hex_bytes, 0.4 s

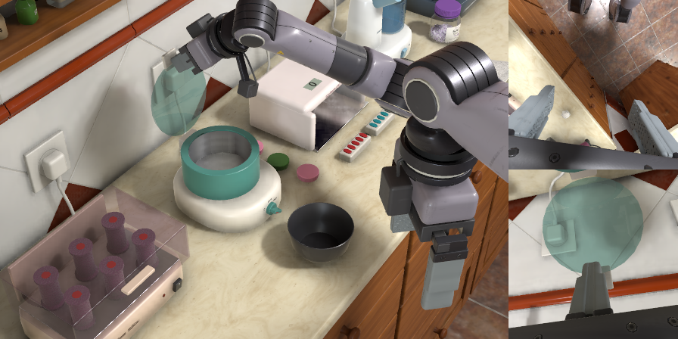R -139 742 1135, -61 64 47, -60 1 -80, 0. L 154 592 545, 0 100 0, 15 0 -99, 94. Camera 1003, -1 66 76, 100 2 0

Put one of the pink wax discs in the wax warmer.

7C380385F800800800FFF800800800800800800000
